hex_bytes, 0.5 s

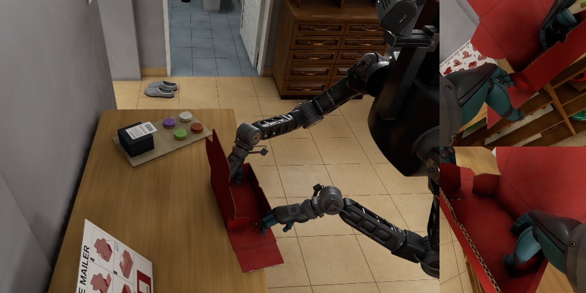R 90 1001 903, 4 100 -6, -72 -1 -69, 61, tips 15 9 124, 24 85 125, 6 85 124, -10 40 66. L 232 978 704, -26 97 0, 96 26 6, 69, tips 15 -4 125, 21 -88 126, 4 -90 126, -13 -90 121. Base. Camera 1017, 3 66 75, 100 -5 0

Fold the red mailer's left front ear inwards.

8008008008008008005C0800800800800800800800800800800800800B0076A79A4789638DA4488008008007F97ED7F7800800800800800800800800800
